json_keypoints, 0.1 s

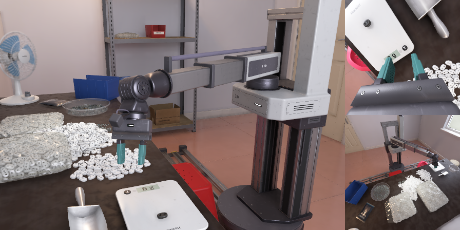R 757 412 819, 16 33 -93, 91 -42 1, 42. Base. Camera 902 1098 1150, -34 -90 -29, -94 35 0
{"arm": {"points": [737.3, 372.2, 931.0, 728.9, 425.2, 819.3, 784.7, 399.0, 819.7]}, "base": [0.0, 0.0, 0.000]}

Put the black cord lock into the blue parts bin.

{"arm": {"points": [732.6, 420.8, 931.0, 716.5, 472.6, 819.6, 775.2, 453.9, 819.4]}}
